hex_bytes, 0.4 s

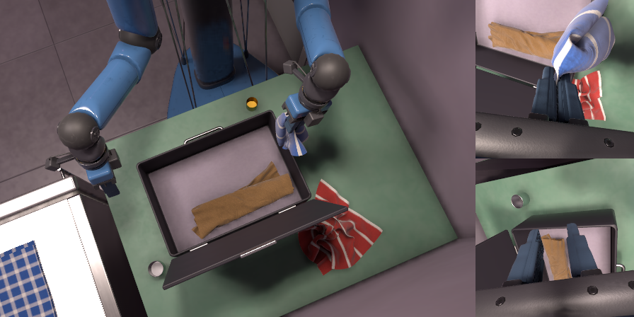R -303 1050 177, 4 95 -32, -37 31 87, 31. L 135 1040 323, -23 95 -20, 89 29 34, 6. Base. Camera 1339, 0 97 22, 100 0 0

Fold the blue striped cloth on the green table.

800800800800800800ACD83853490588682F804FFF800800800
